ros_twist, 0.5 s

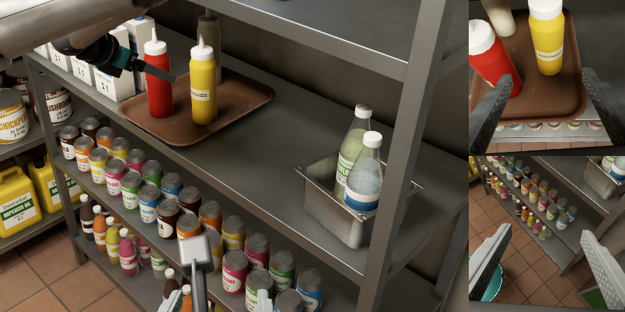R 399 -98 244, 2 82 -58, 100 0 3, 80. L 239 552 183, 54 59 -60, 74 -67 1, 80. Camera 421 -452 693, -1 81 -59, 100 1 0

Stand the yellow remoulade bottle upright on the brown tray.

right_twist: {linear: {x: 0.000, y: 0.000, z: 0.000}, angular: {x: 0.00, y: 0.00, z: 0.00}}
right_gripper: {position: 0.080}
left_twist: {linear: {x: -0.019, y: -0.019, z: 0.015}, angular: {x: 0.03, y: -0.01, z: 0.01}}
left_gripper: {position: 0.080}
